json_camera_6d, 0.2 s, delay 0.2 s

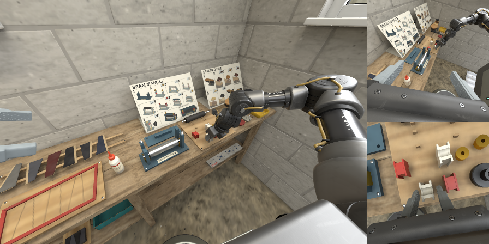R 154 85 696, -20 49 85, 85 -34 40, 41. L -298 16 228, 60 -1 80, 71 48 -52, 110. Base. Head -17 40. Camera 1376, 0 -76 -65
{"right": {"position": [0.154, 0.085, 0.696], "rotation": [-0.484, -0.802, 0.350, 0.851, -0.338, 0.402], "gripper": 0.041}, "left": {"position": [-0.298, 0.016, 0.228], "rotation": [0.382, -0.875, -0.297, 0.705, 0.483, -0.519], "gripper": 0.110}, "base": [0.000, 0.000, 0.000], "head": [-0.297, 0.702]}

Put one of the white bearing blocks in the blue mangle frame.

{"right": {"position": [0.154, 0.085, 0.697], "rotation": [-0.484, -0.802, 0.350, 0.851, -0.338, 0.402], "gripper": 0.001}, "left": {"position": [-0.298, 0.016, 0.228], "rotation": [0.382, -0.875, -0.297, 0.705, 0.483, -0.519], "gripper": 0.110}, "base": [0.000, 0.000, 0.000], "head": [-0.299, 0.705]}
